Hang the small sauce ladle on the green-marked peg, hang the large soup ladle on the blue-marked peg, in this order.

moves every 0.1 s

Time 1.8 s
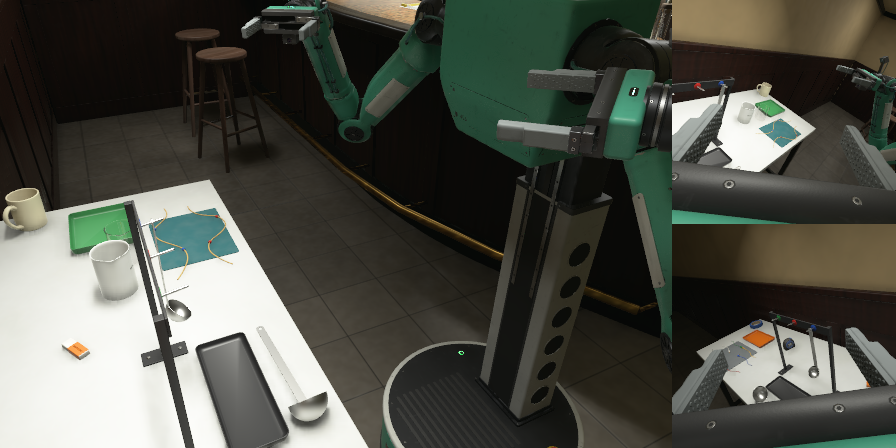C531 R468554519472507404404502528110e516631605 L552549397415508553550479584110e629631381

R501499501 L501499501
Re502494511
Re506484529
Re508475540
R502500501e509471542
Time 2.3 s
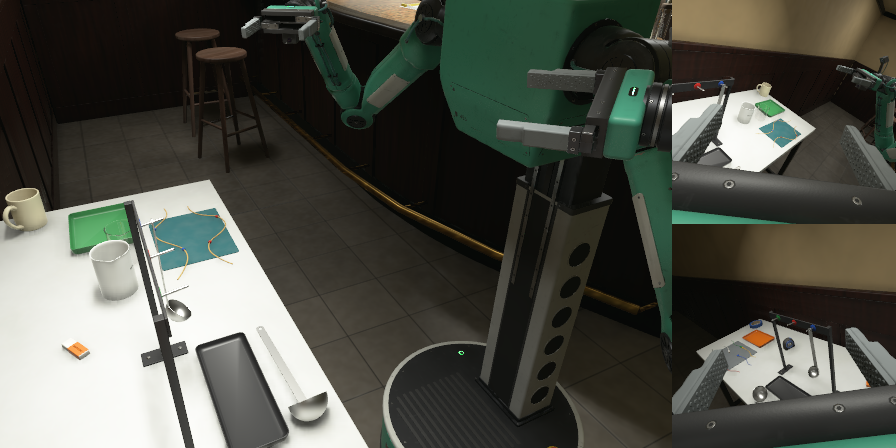C531 R468554519472507404404502529110e518625615 L552549397415508553550479584110e629631381

Re508469539
Re508467537
Re508465533
R501499500e508463531
Re507462528
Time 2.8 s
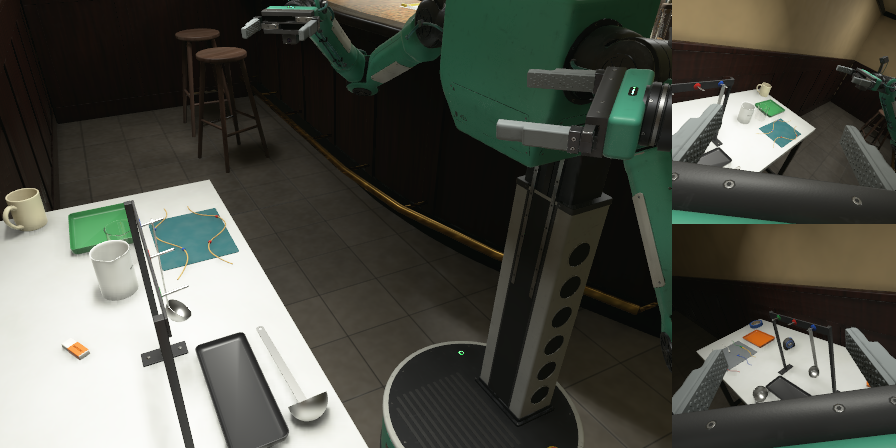C531 R468554519472507404404502529110e522607634 L552549397415508553550479584110e629631381

Re506462526
Re505463522
Re505464519
R501499500500500499500e504466516
Re504468514
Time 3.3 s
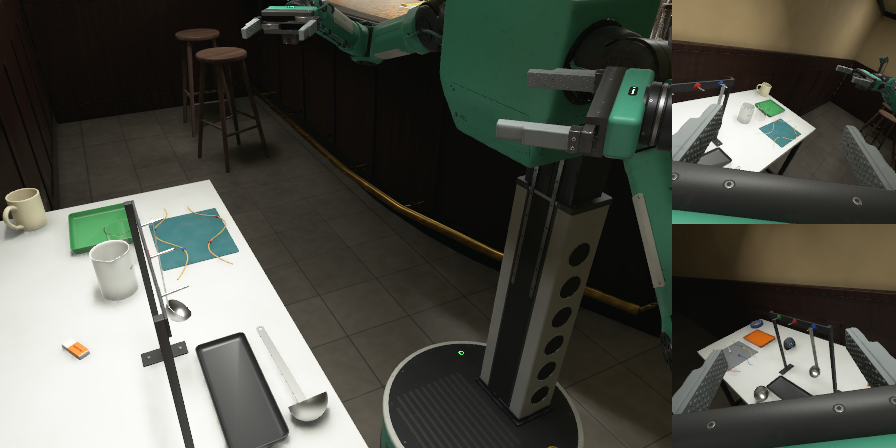C531 R468554519472507404404502529110e525588646 L552549397415508553550479584110e629631381

R500501498499500500460e501474509
R493509492498499501460e494483503
R486517486496499502460e486493495
R480525482495500502463e482505490
R477531479494500502500 L501500500
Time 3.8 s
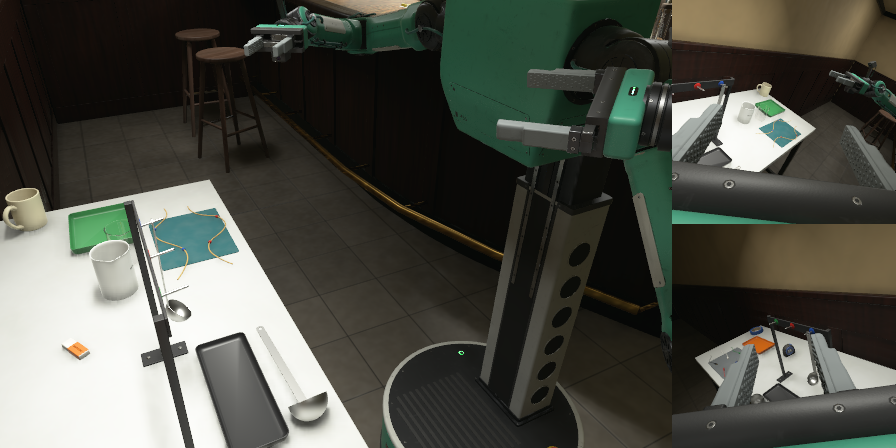C531 R463561513473502404404502527050e521581646 L552549397415508553550479584110e629631381

R477534477493501502500
R478537474492502502500
R480540472493503501500
R482540471493505500500
R486534474495507500500e493529474
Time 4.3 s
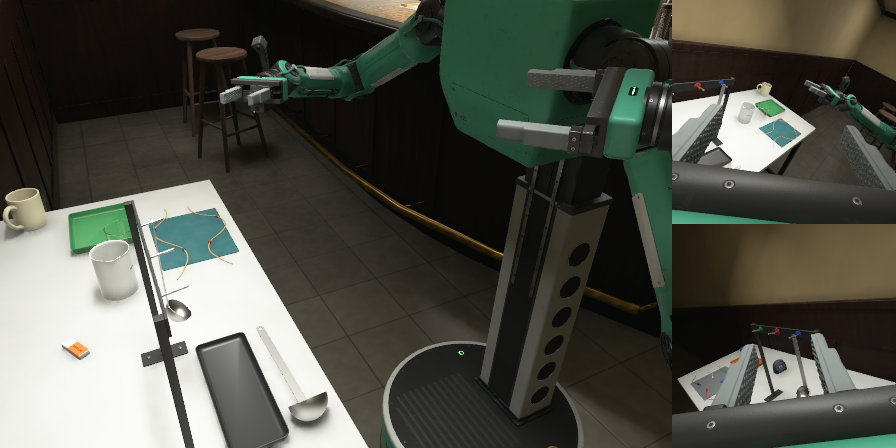C531 R450583497468488406405504532050e515609629 L552549397415508553550479584110e629631381

R490527478497507500500e486504487
R493522481498507499500
R494521481498507499500
R491522480499509498500
R492524475500510497500
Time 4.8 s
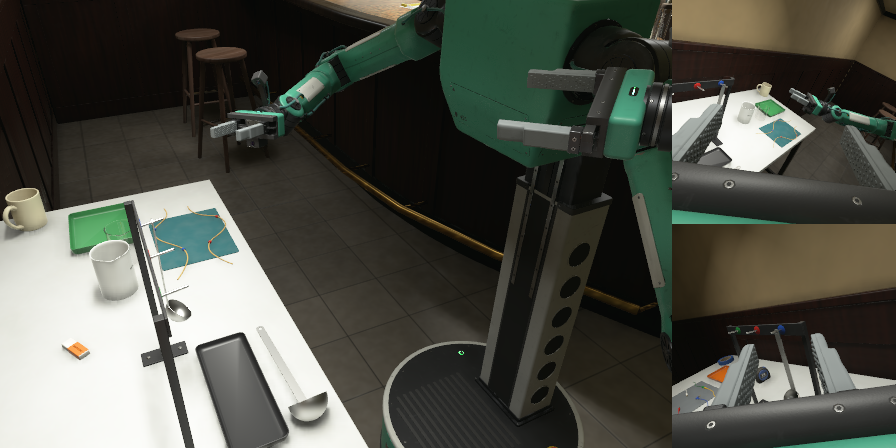C531 R446595485455485412411507545050e502601624 L552549397415508553550479584110e629631381

R492524470502511496500
R492525462503513495500
R491525456506515494500
R492524453508516493500
R494521454510516492500
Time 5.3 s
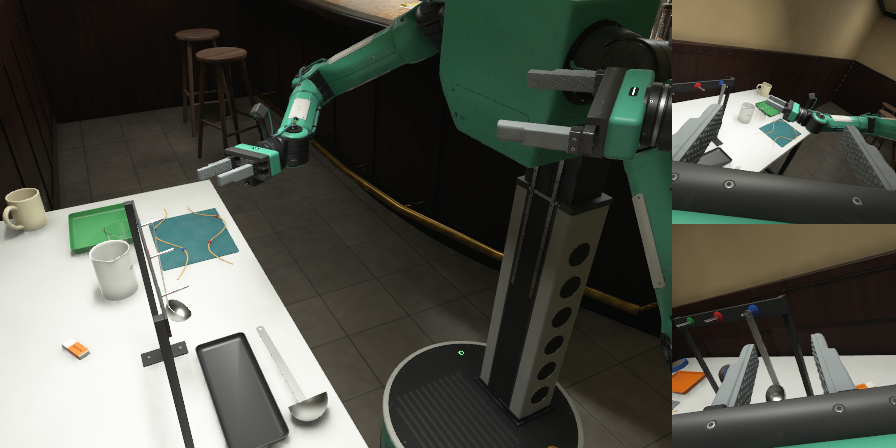C531 R441607464433497426426510566050e487605601 L552549397415508553550479584110e629631381

R496518455510515491500
R496515457511514491500
R496513459511514491500
R496511461511514491500
R497511462511513490500
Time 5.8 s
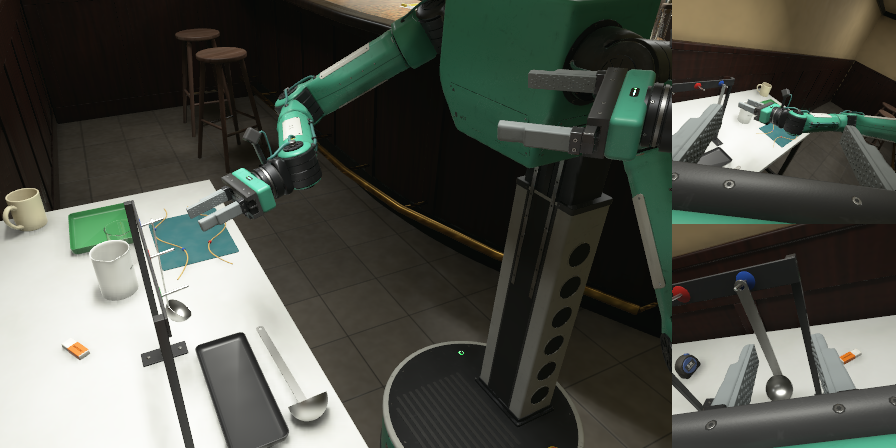C531 R438615443419519445445506583050e478608567 L552549397415508553550479584110e629631381

R498509466510512491500
R500506474508509493500
R501502484506506495500
R501500494
hold
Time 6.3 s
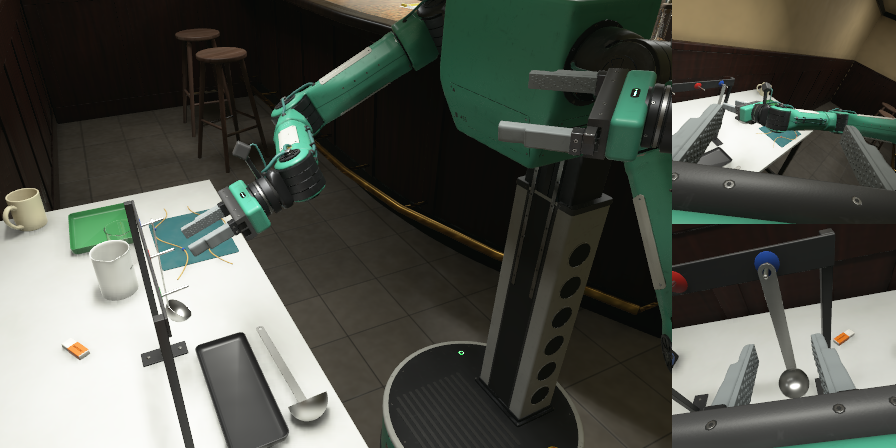C531 R438618430415534460458500591050e478607546 L553549397415508553550479584110e629631381

hold
hold
hold
hold
R501498502
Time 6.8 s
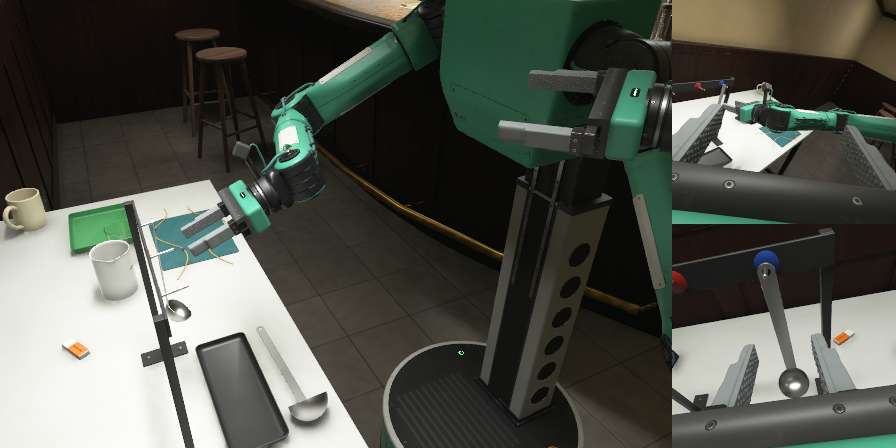C531 R438618430415534460457500590050e478607546 L553549397415508553550479584110e629631381

R501498503
hold
R500499502
hold
R500499501
R492497496
R483495491
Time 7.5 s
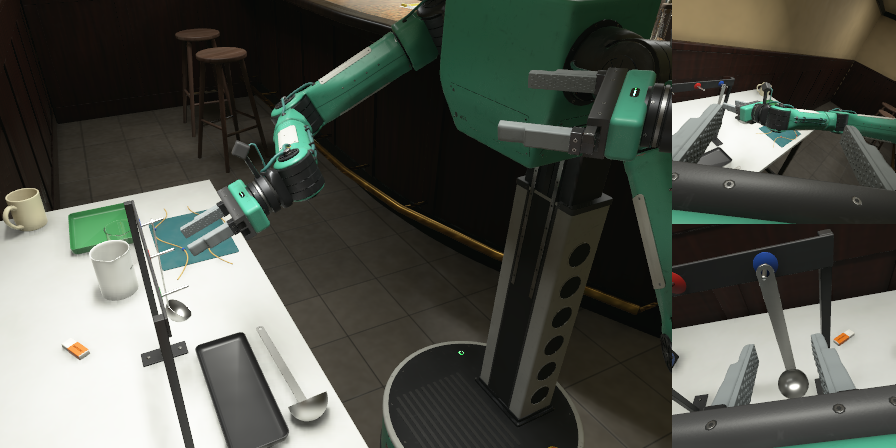C531 R437617430415534460457500590050e478607545 L553549397415508553550479584110e629631381

R478494488500501500500
R478495488
R481495491
R486497494
R492498497
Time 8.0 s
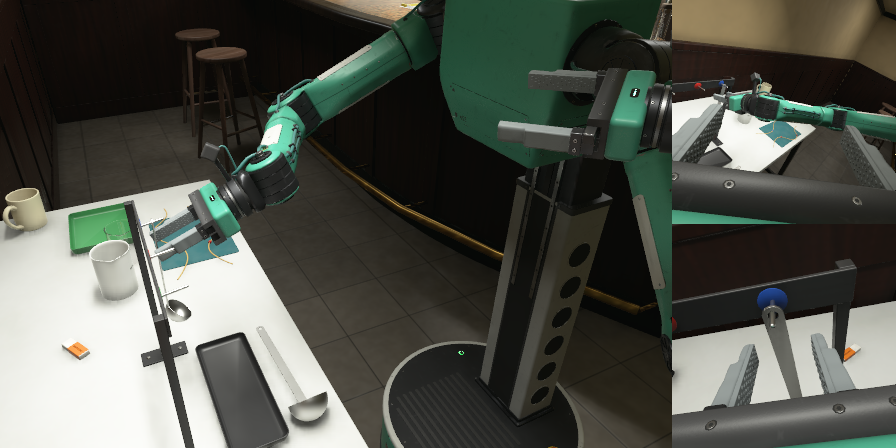C531 R427616424415535461458500591050e477603539 L552549397415508553550479584110e629631381

hold
hold
hold
hold
R501499502500500500460
R501499502500500500460
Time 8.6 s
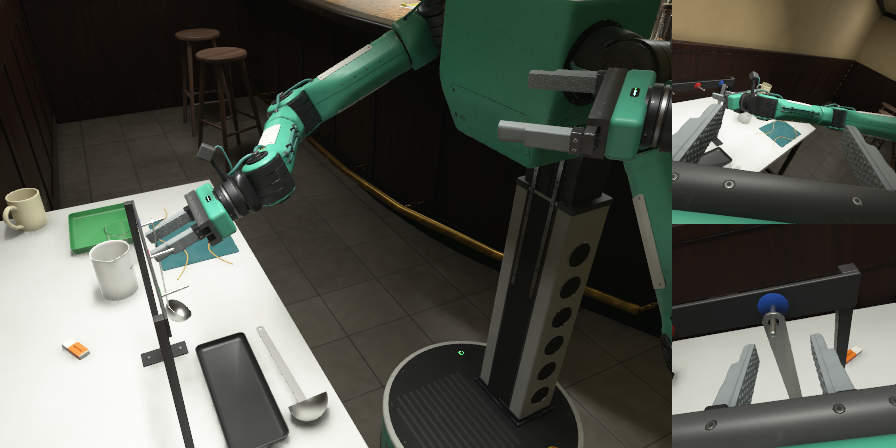C531 R425615424415535461458500591037e477603539 L552549397415508553550479584110e629631381

R500499502500500500460
R500499501499500500474
hold
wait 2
R502498502
R504496503
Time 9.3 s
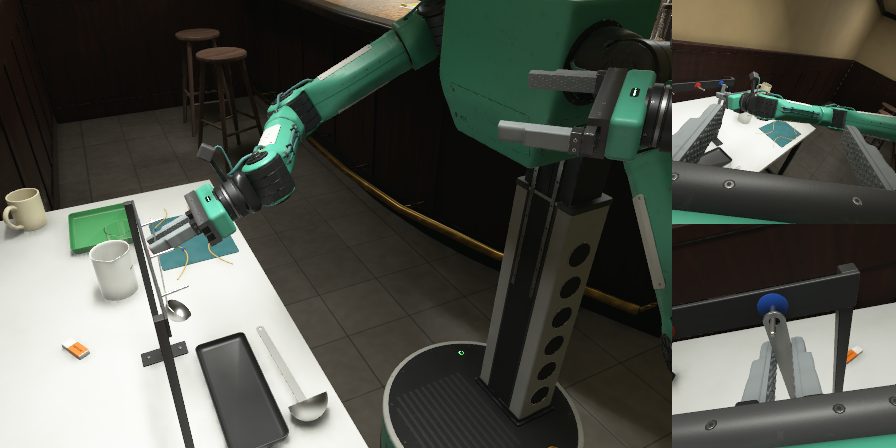C531 R425615424415534460458501591015e477603539 L552549397415508553550479584110e629631381

R509495505
R513495507
R517496507
R520496505
R525497492
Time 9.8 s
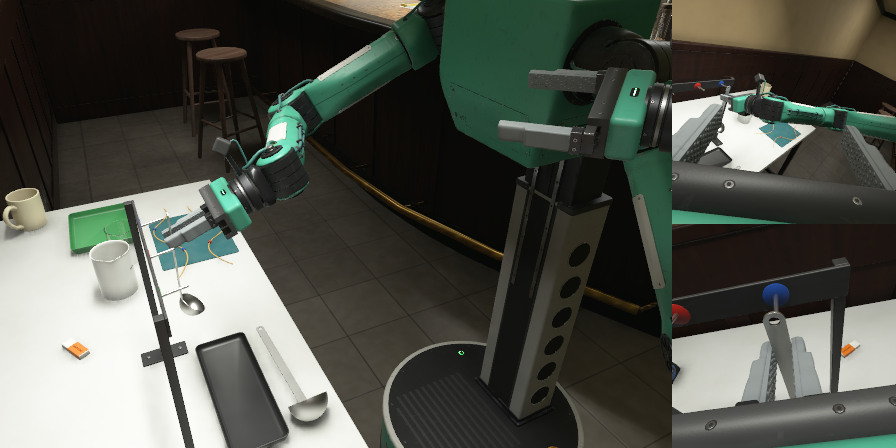C531 R432614426415534460458501591015e477604541 L552549397415508553550479584110e629631381

R530498476
R530498463
R526498458
R521499457
R520499456
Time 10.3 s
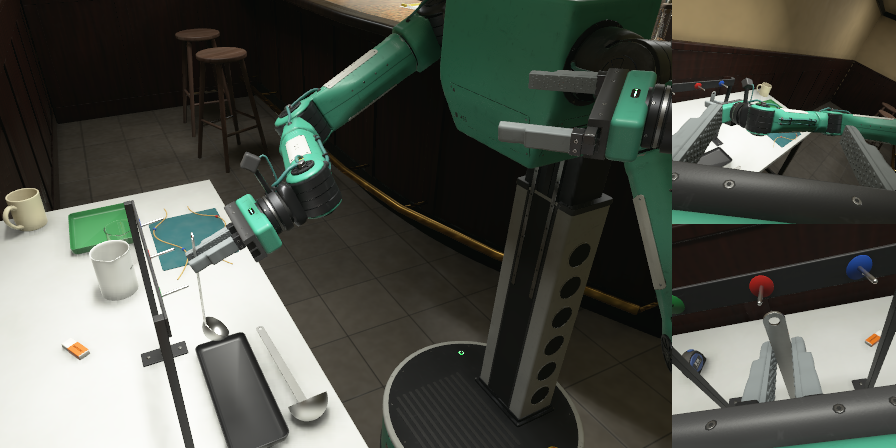C531 R446613407415534461458500591015e484604522 L552549397415508553550479584110e629631381

R518499456
R517499456
R513500463
R509500474
R504499487
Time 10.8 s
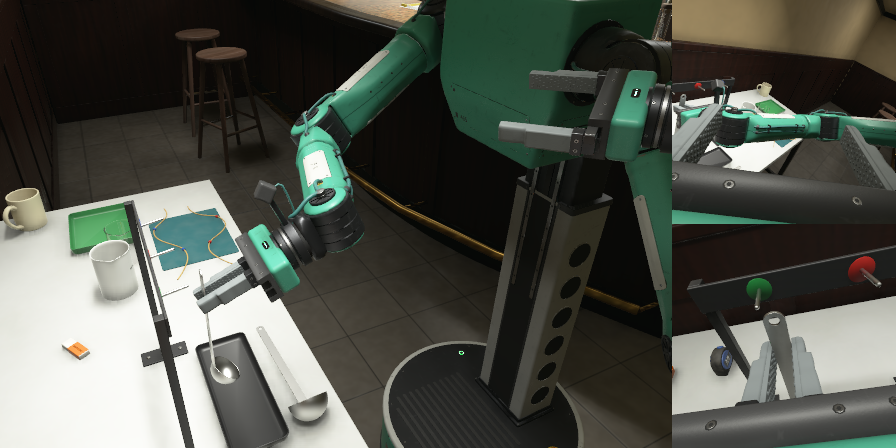C531 R453614386415534461458500591015e494600502 L553549396415508553550479584110e629631381

hold
hold
hold
R500499499
R499499496
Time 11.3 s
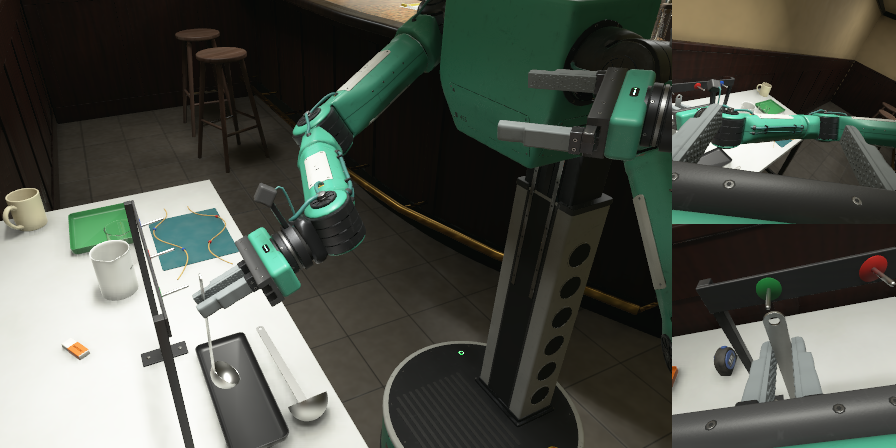C531 R453614385415534460458501591015e495600500 L552549397415508553550479584110e629631381

R498498496
R498498499
R496499500
R493500499
R492500498
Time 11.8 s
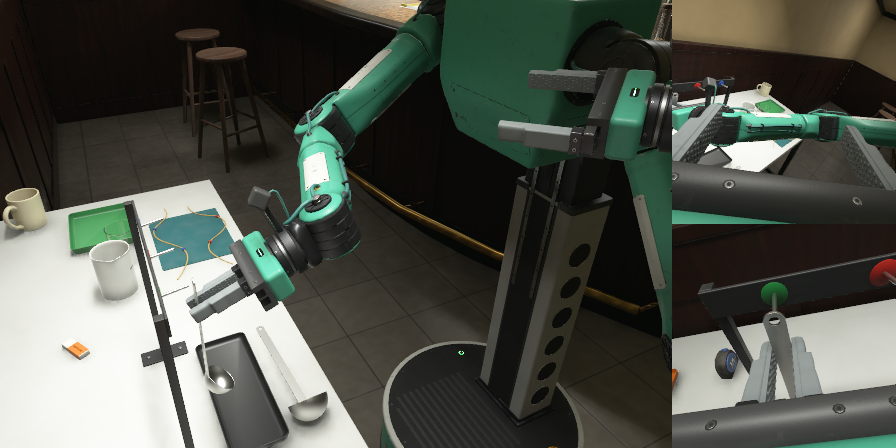C531 R451614383415534461458501591015e496599499 L552549397415508553550479584110e629631381

R493500497
R492500497
R490500496
R492501498
R495501499
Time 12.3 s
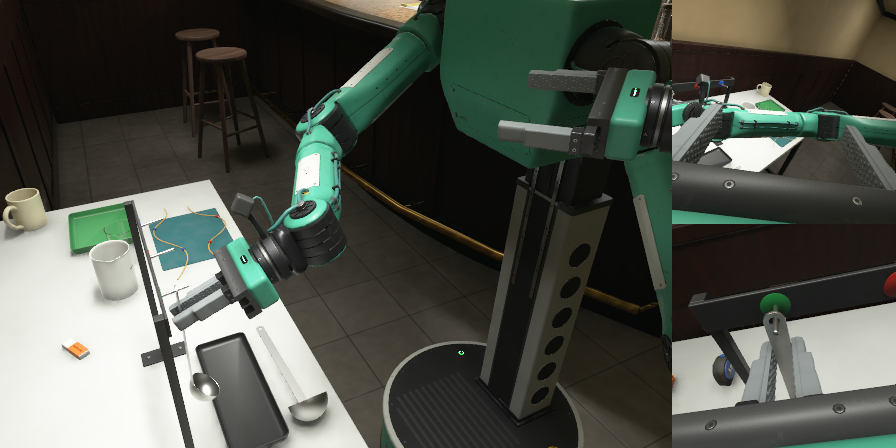C531 R446615380415534461458500591015e497597496 L552549397415508553550479584110e629631381

hold
hold
hold
hold
R500499502500500500521
hold
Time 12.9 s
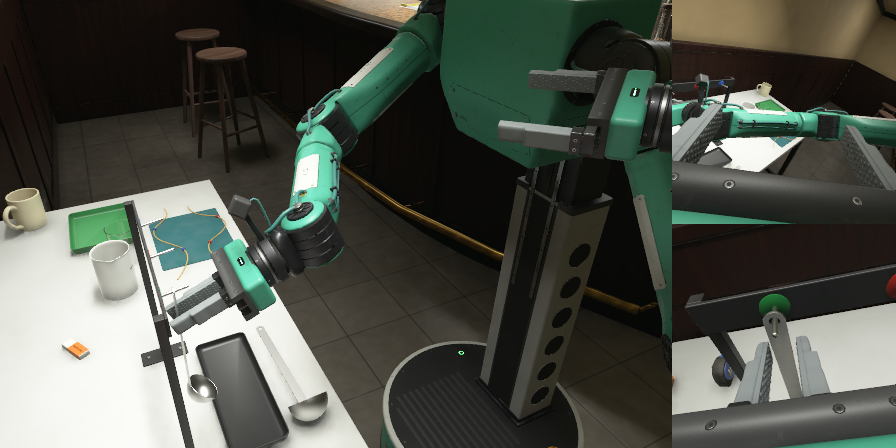C531 R445615380415534460458500591034e497597496 L552549397415508553550479584110e629631381

hold
hold
R502499502
R507499504
R513499507
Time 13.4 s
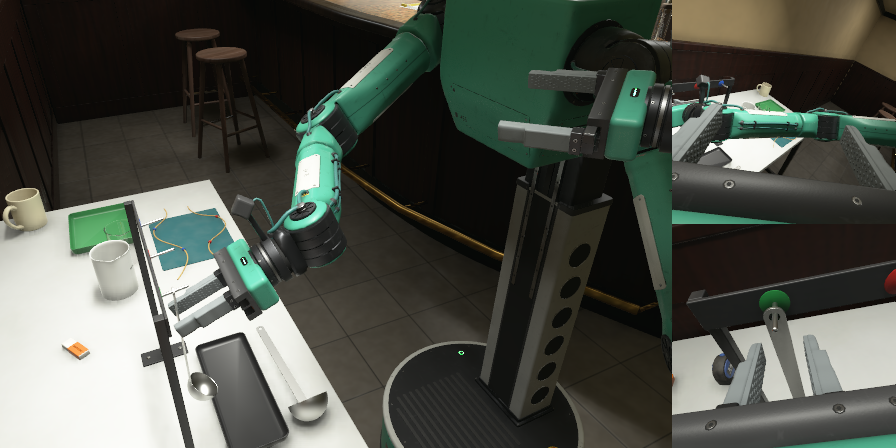C531 R447616381415534460458500591036e497597496 L552549397415508553550479584110e629631381

R518498511
R520498512
R515499508
hold
hold
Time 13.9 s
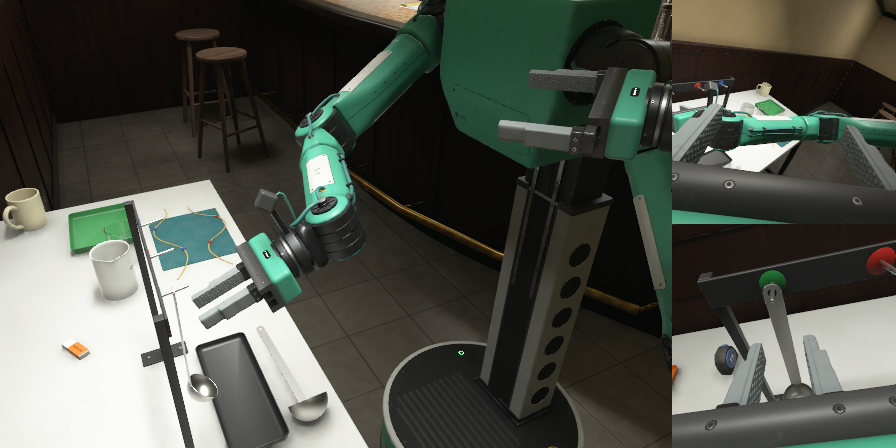C531 R453615384415534460458501591036e496600500 L553549397415508553550479584110e629631381

hold
R503499504499503497500
R506500507498505492500
R508503509496508488500
R508505513495510486500
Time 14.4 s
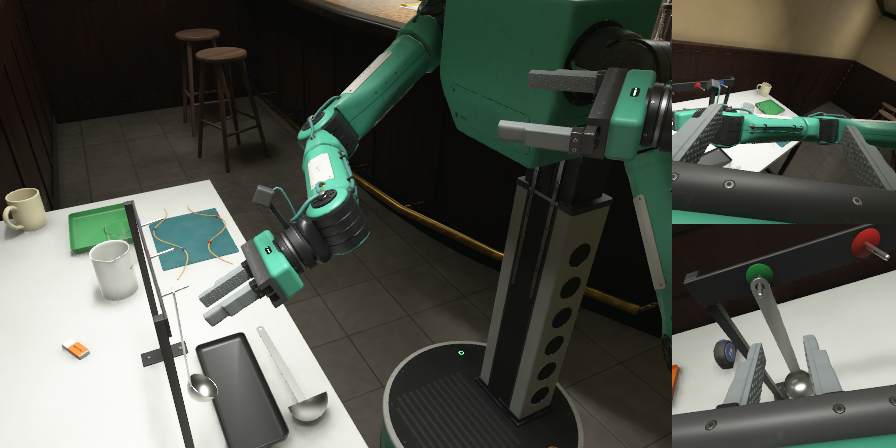C531 R455617386416543466467509594036e497601499 L553549397415508553550479584110e629631381

R509507516495511485500
R508509519495511485500
R507511521495510485500
R506512523495510485500
R505513525495511485500
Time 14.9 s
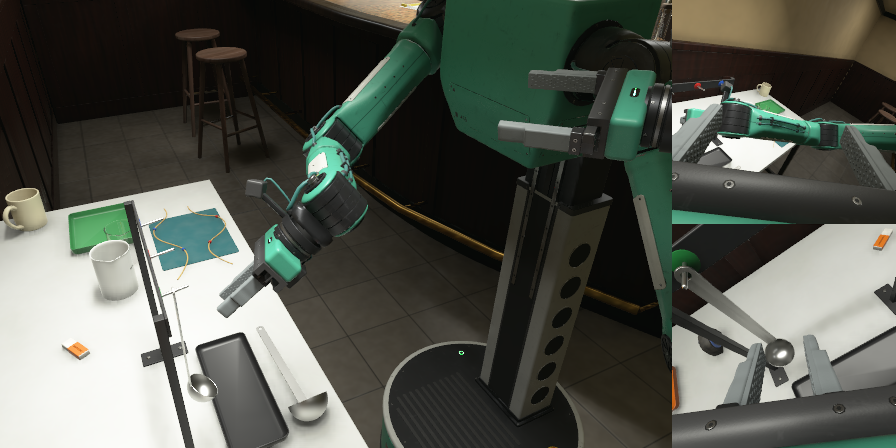C531 R459622395425561475487523596036e499607501 L552549397415508553550479584110e629631381

R504514526495511485500
R504516527495511485500
R504516528495511485500
R503518530495511485500
R502519530495511485500
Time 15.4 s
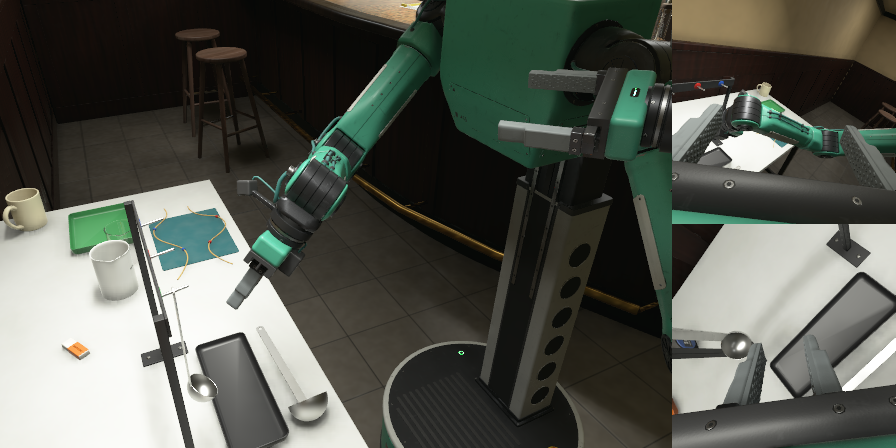C531 R460632411442580482517533593036e501616509 L553549397415508553550479584110e629631381

R502519530495510485500
R502519530496510485500
R502520531495511485500
R501521530495511485500
R501521529495511485500
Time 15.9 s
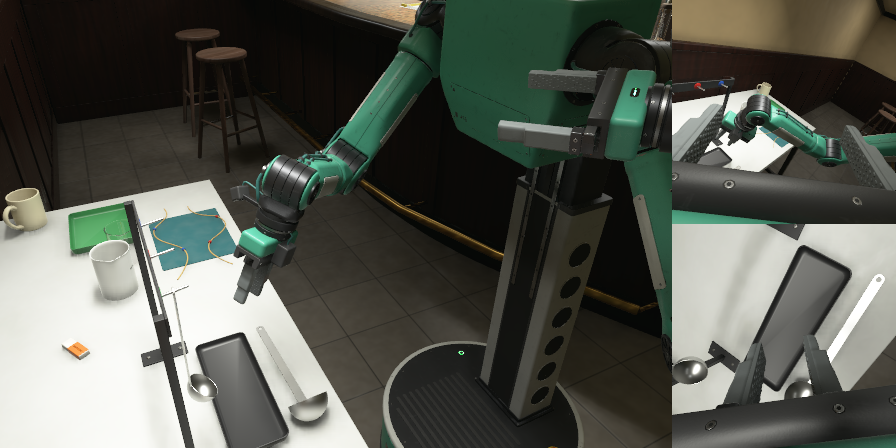C531 R461643426463591483543533584036e504626519 L552549397415508553550479584110e629631381

R501521529495511485500
R501521528495510485500
R501521527495510485500
R501521525495511485500
R501521524495511485500
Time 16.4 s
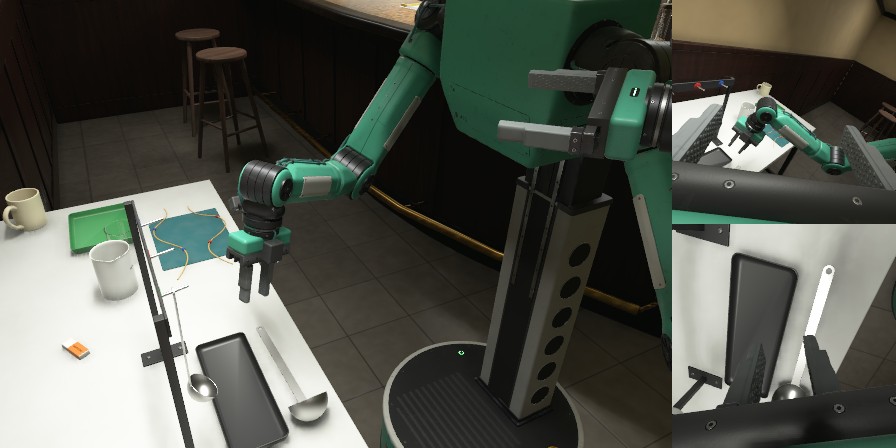C531 R461655439486597479567525570036e509634528 L552549397415508553550479584110e629631381

R501520522495510485500
R501519520495510485500
R501519517495510485500
R501519516495511485500
R501517513495511485500
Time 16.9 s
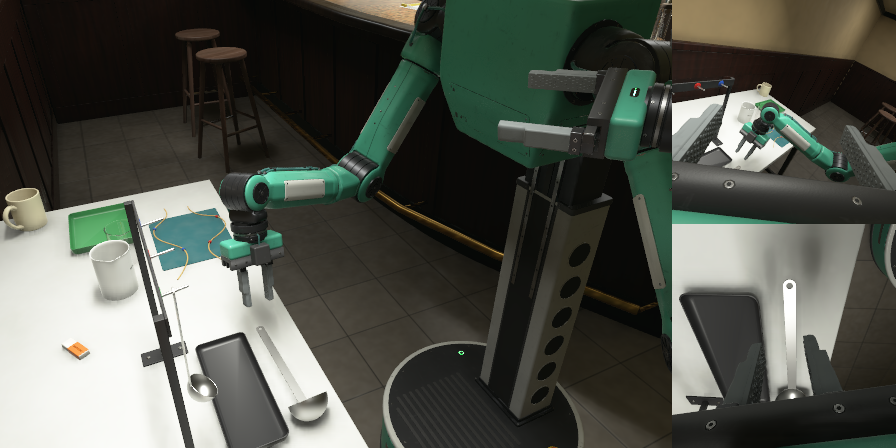C531 R461666448508595471583510554036e514639534 L552549397415508553550479584110e629631381

R502517510495510485500
R501516507496507489500
R501515505498504494500
R501509504
hold
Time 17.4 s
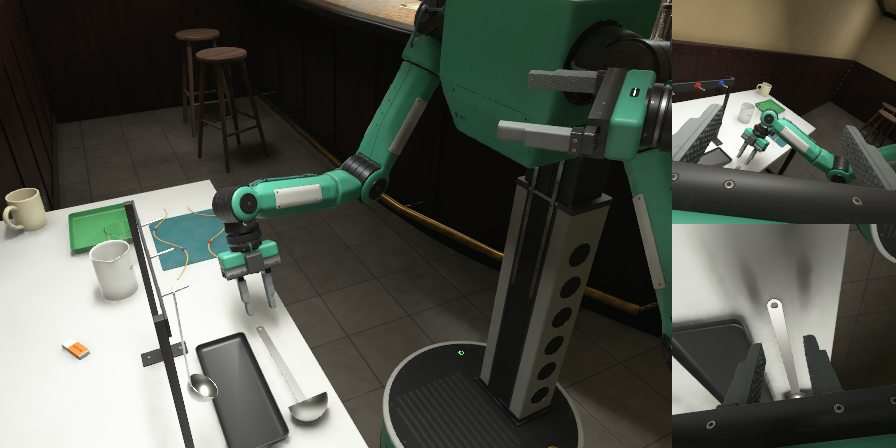C531 R462673451518592466589500546036e517641535 L552549397415508553550479584110e629631381

R500499501
hold
R500500500
R503505493500501500500
R505511486
R507516481500501500500e506498484
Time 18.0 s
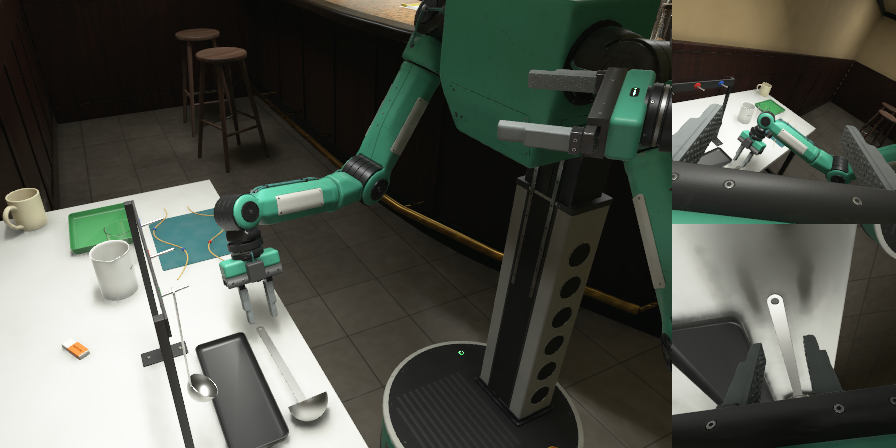C531 R463676447518592466589500546036e518641533 L552549397415508553550479584110e629631381

R507519482
R506519486499501500500
R504517492
R503513496
R502508499
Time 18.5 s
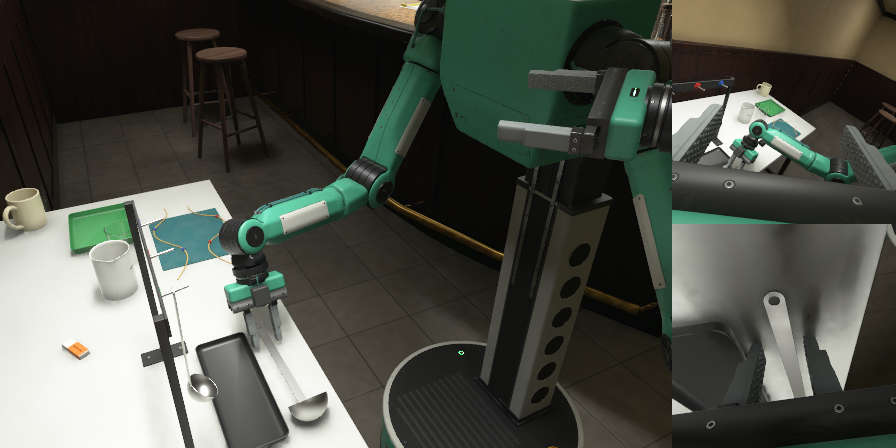C531 R465686441518592465589500545036e520641528 L552549397415508553550479584110e629631381

R501503500
hold
hold
hold
R501501501500500500464
hold
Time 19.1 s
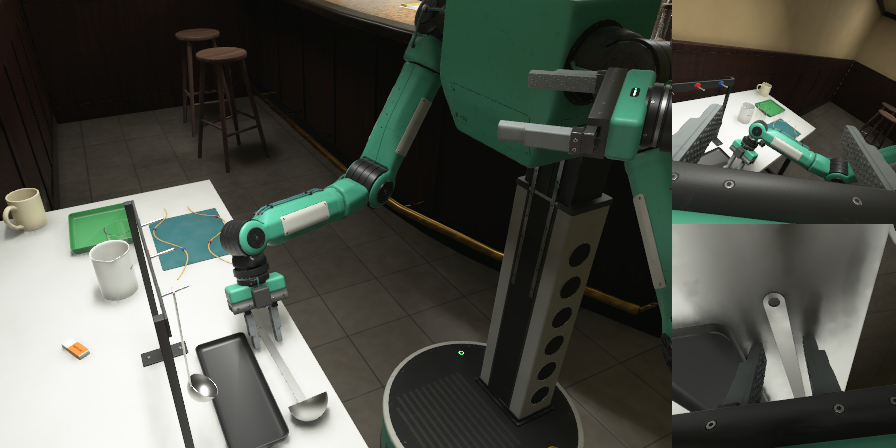C531 R465686440517592465589500545035e520641528 L553549397415508553550479584110e629631381

hold
hold
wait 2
R500497501502500501500
R499490502505499502500
R496481502509497505500
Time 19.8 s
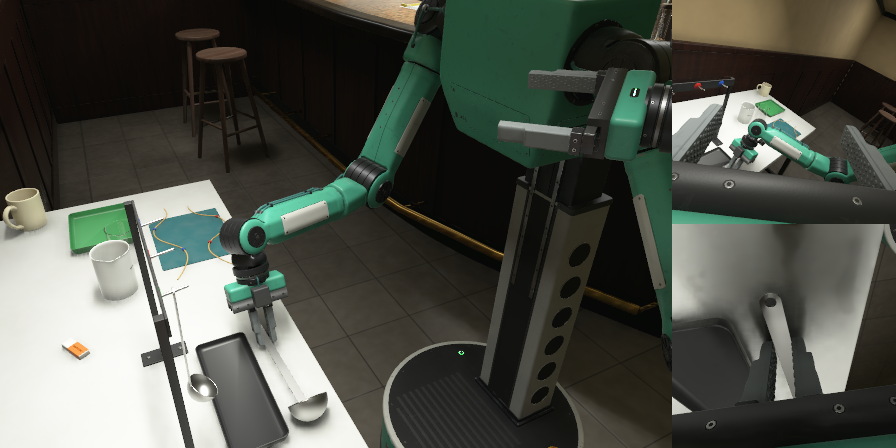C531 R465684441515594470589500546015e519640527 L552549397415508553550479584110e629631381

R494474502513496507500
R493469502516495508500
R493469502516494509500
R493469502516494509500
R493470502515493509500
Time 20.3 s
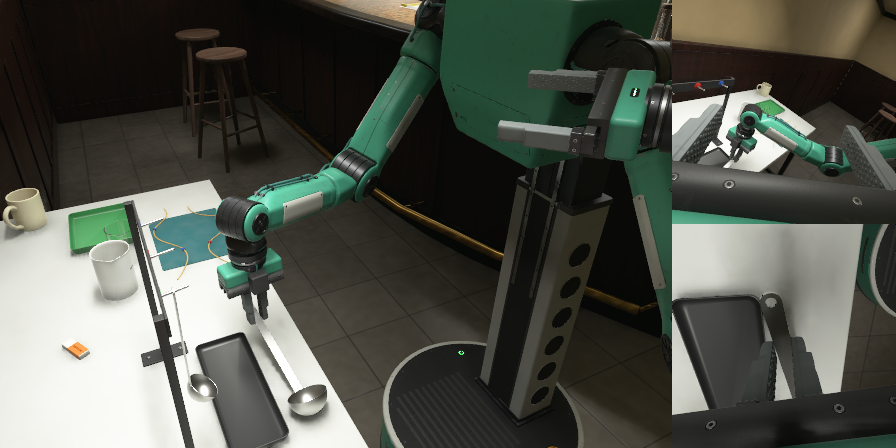C531 R461670441503600496585500553015e511632521 L552549397415508553550479584110e629631381

R492472502514492509500
R490473501513490510500
R489475500512489510500
R490477500512489510500
R491478500511489510500
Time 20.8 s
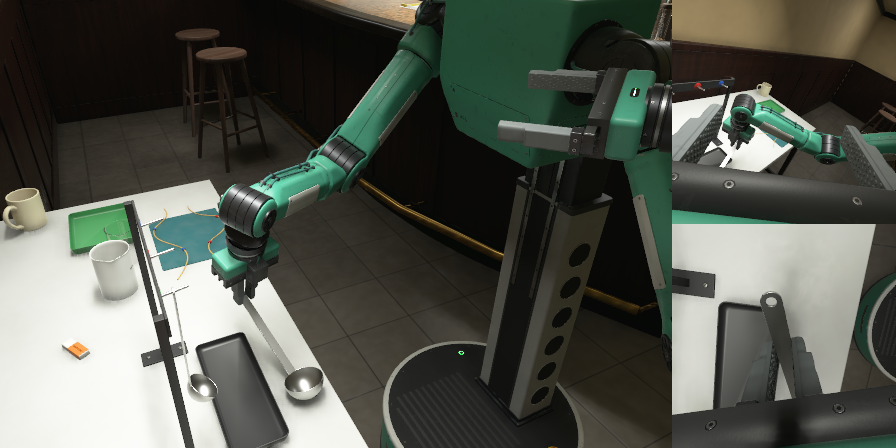C531 R455655441481596520573500569015e503623515 L552549397415508553550479584110e629631381

R491478500510489511500
R491479500510488511500
R493481500509487511500
R494482500508487511500
R495483501507487511500
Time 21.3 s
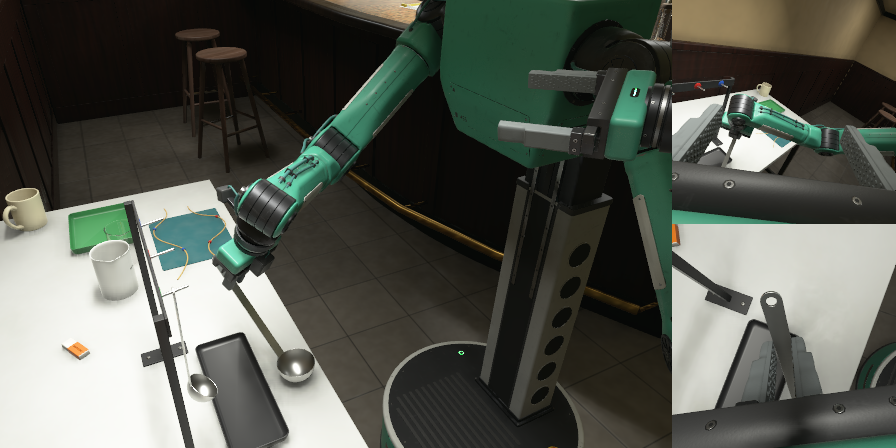C531 R451645440457585529555500583015e498617514 L552549397415508553550479584110e629631381

R497484501507486511500
R499485501506485512500
R500486501506485512500
R502486502505486512500
R503485502504486512500
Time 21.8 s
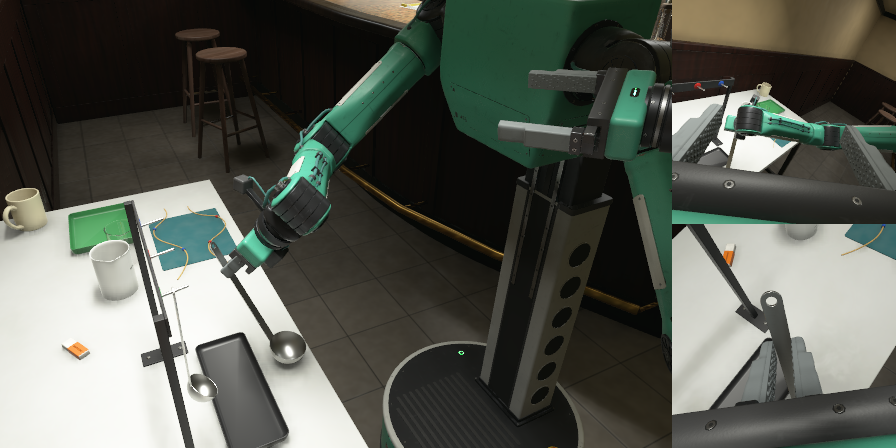C531 R451638440433570523532500595015e493615519 L552549397415508553550479584110e629631381

R505482502503485512500
R504478502502485511500
R502475501502485511500
R499473498501484511500e488492515
R497471496500483510500
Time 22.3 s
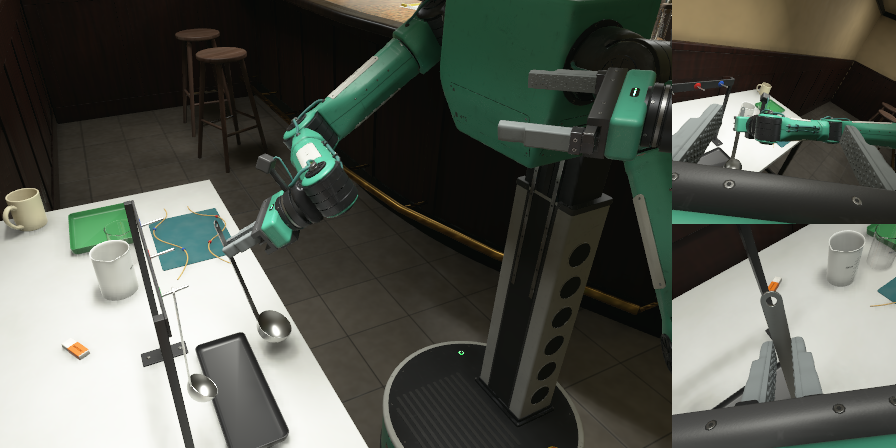C531 R452626439416554503504500600015e487613528 L552549397415508553550479584110e629631381

R494473495500484510500
R490474493499484511500
R486480491498484510500
R481486488498483509500
R478492487498484508500
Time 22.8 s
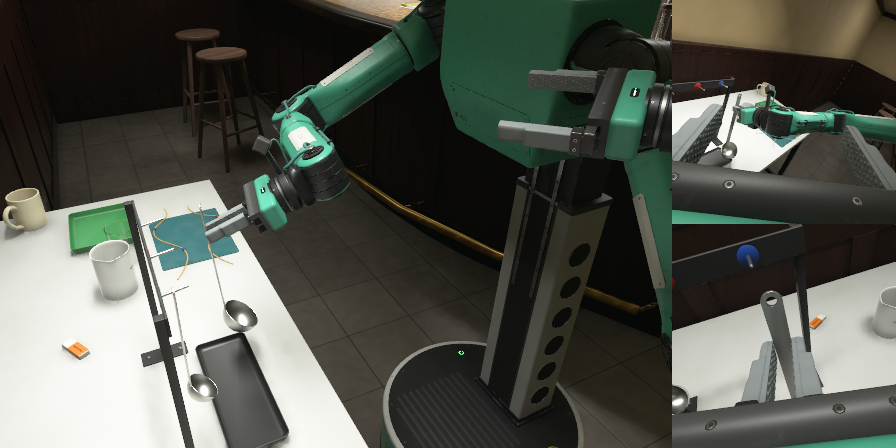C531 R444616434410538476474500597015e480607538 L552549397415508553550479584110e629631381

R477497487498485506500
R478499488498488503500
R481499490499490501500
R487499494499493501500
R494498498
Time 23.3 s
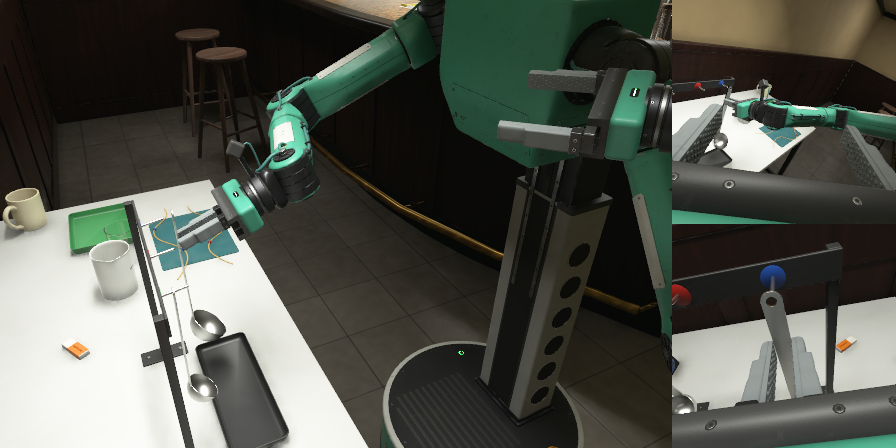C531 R435616428414533460458500591015e476603543 L552549397415508553550479584110e629631381

hold
hold
R501499501
R499500500
R496501499
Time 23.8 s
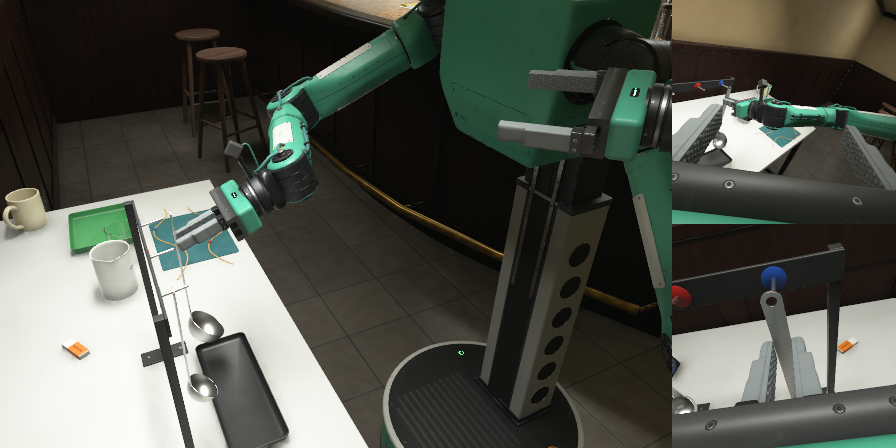C531 R434616427414533460457500590015e476603543 L552549397415508553550479584110e629631381

R493502498
R491501498
R490500497
R489500496
R490501497
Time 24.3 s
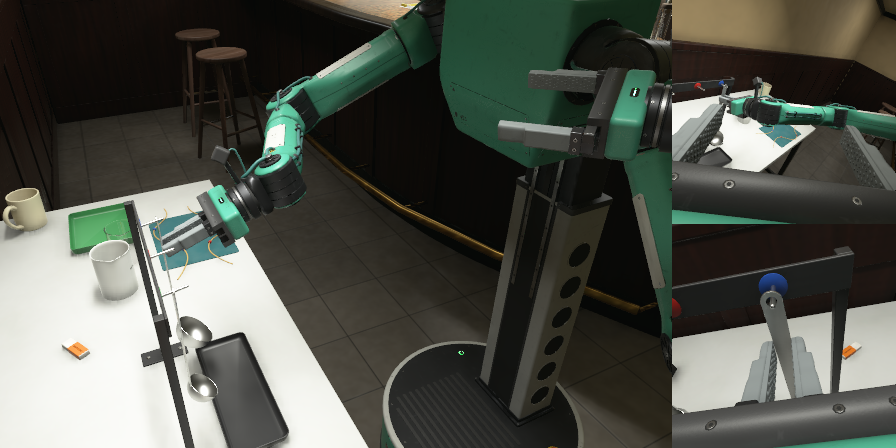C531 R430617425414533460457500590015e476602541 L552549397415508553550479584110e629631381

R494502499
R497501500
hold
R501500501
hold
hold
R501500501500500500535
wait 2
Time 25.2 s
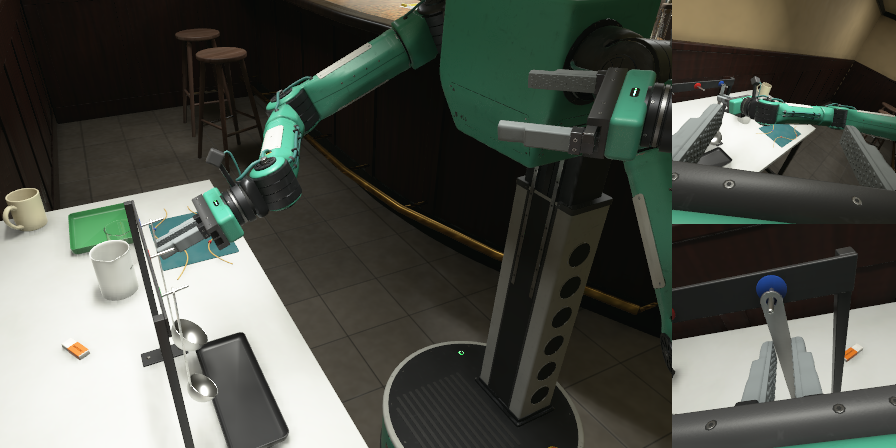C531 R427617424414532460458500591015e476602540 L553549397415508553550479584110e629631381

hold
hold
hold
hold
hold
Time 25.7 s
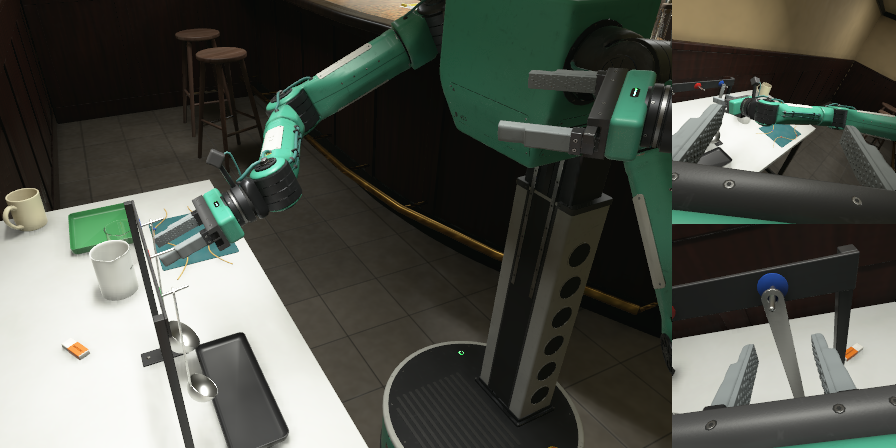C531 R428618424414533460457500590050e476602540 L552549397415508553550479584110e629631381

R504498504
R511498507
R520496511
R529492515
R534487517
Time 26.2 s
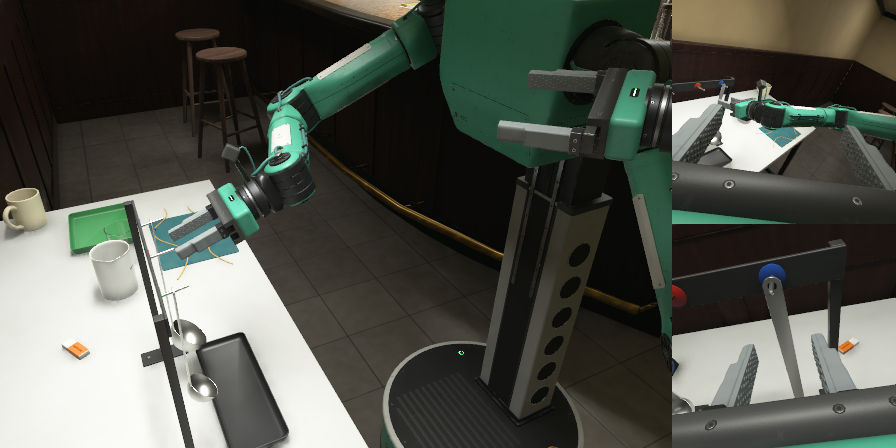C531 R435616428414533460457500590050e476603544 L552549397415508553550479584110e629631381

R535483517
R530481515
R526481513
R518485510
hold
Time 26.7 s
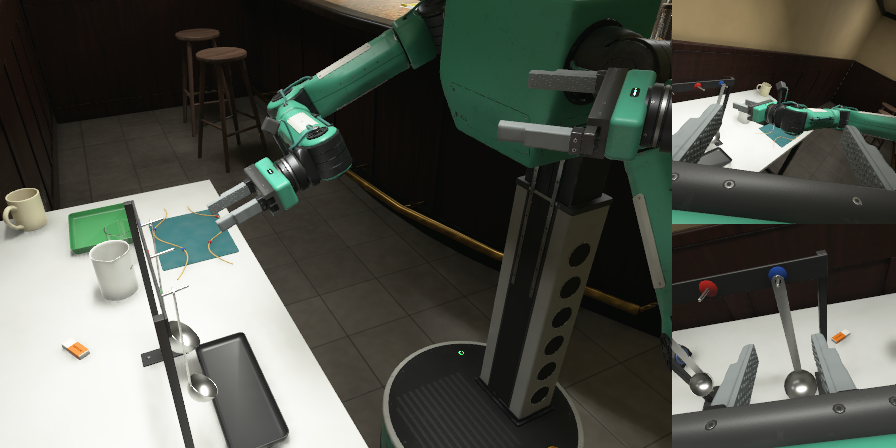C531 R449608434415532459457500590050e476604547 L553549397415508553550479584110e629631381

R502498502
R501499501501500500500
hold
hold
hold
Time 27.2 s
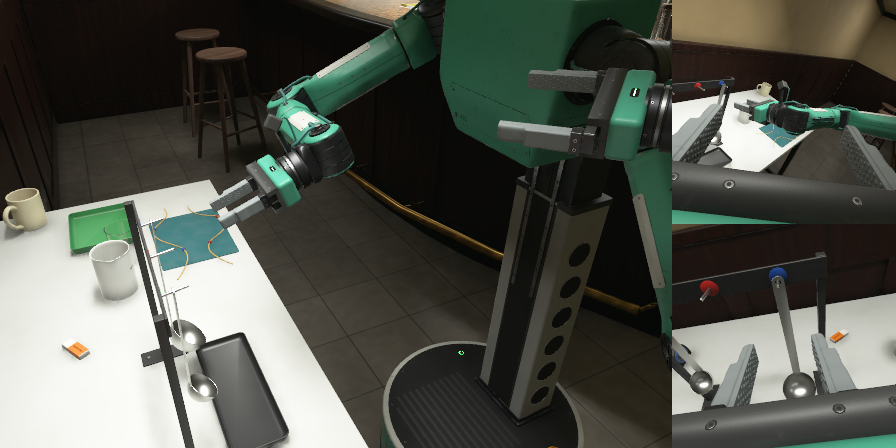C531 R450608435414533460457499590050e476603547 L552549397415508553550479584110e629631381

hold
hold
hold
hold
hold
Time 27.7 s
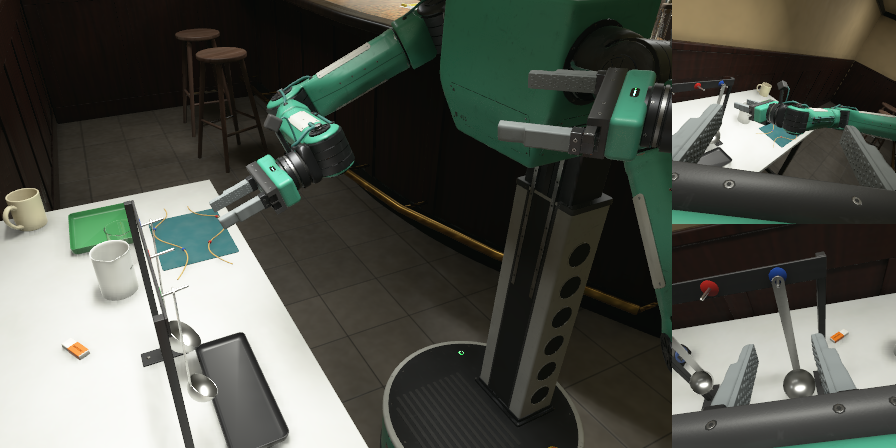C531 R450608435414533460457499590050e476603547 L552549397415508553550479584110e629631381

hold
hold
hold
hold
hold
